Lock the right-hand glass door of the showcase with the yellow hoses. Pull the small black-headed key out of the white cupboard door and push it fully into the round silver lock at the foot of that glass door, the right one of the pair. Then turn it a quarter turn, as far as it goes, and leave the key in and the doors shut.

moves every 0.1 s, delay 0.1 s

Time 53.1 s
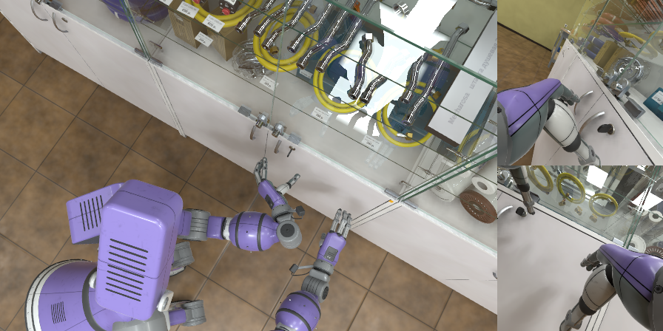C576 R573870292523567571538427556096t515488623i521606624m504607626r487607622e512817199 L529844332537542583591503458096t515512623i521397625m504393626r487393622e463839288

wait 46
Lt500491502i500503501m500504500r500503500
Lt500486502i500508501m500509500r500509500
Lt500484501i500511500m500511500r500511500
Lt500488500i500510499m500511500r500511500
Lt500490500i500509500m500511500r500511500
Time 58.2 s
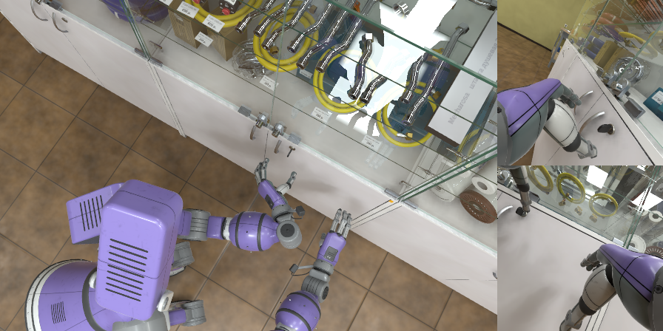C576 R573870292523567571538427556096t515488623i521606624m504607626r487607622e512817199 L529844332537542583591503458076t515497625i521407626m504403626r487404622e463839288

Lt500488500i500511500m500512500r500511500
Lt500487500i500512500m500512500r500511500
Lt500489500i500510500m500512500r500512500
Lt500491500i500511500m500512500r500512500
Lt500491500i500512500m500513500r500512500
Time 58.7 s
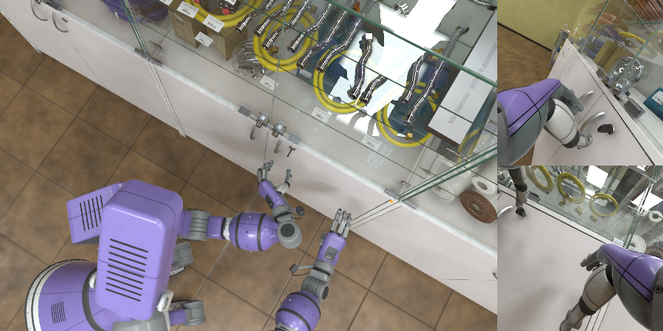C576 R573870292523567571538427556096t515488623i521606624m504607626r487607622e512817199 L529844332537542583591503458042t515480625i521423626m504422626r487422622e463839288

Lt500498500i500505500m500506500r500507500
Lt501490498i500507499m500504499r500507500
Lt500498500i500504500m500503500r500503500
Lt500494498i500505499m500503499r500504500
Lt501482494i500511497m501507498
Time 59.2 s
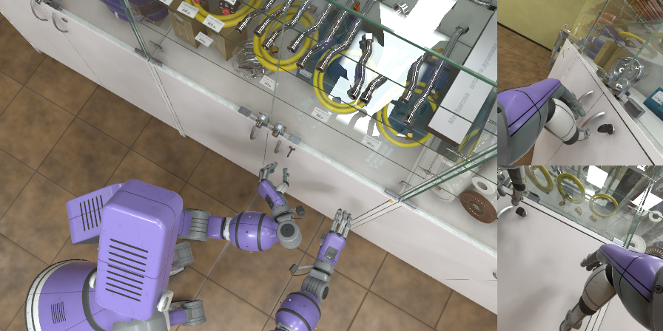C576 R573870292523567571538427556096t515488623i521606624m504607626r487607622e512817199 L529844332537542583591503458021t516471624i521435625m504433625r487433622e463839288

Lt500498500i500502500m500501500
Lt501492498i500505499m500503500
Lt499511503i500494501m500499501
Li500495501
hold
